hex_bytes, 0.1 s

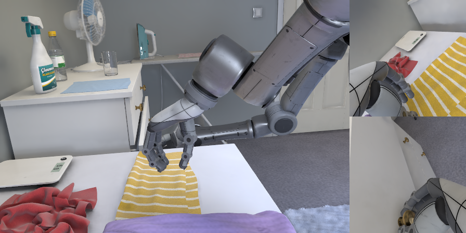R -139 513 1224, -96 22 -20, 1 70 72, 17, tips 16 34 133, 25 66 135, 6 69 136, -11 61 132. L -19 271 567, 0 100 0, 97 0 -23, 24, tips 15 -31 135, 25 -70 135, 7 -71 135, -12 -71 131. Base. Camera 581, -2 29 96, 100 6 0

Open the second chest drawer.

7EF7E8795800800800F9D8008008008008008008008008008008008007FD8047FE800800800C4C800800800800800800800800800800800800800800800
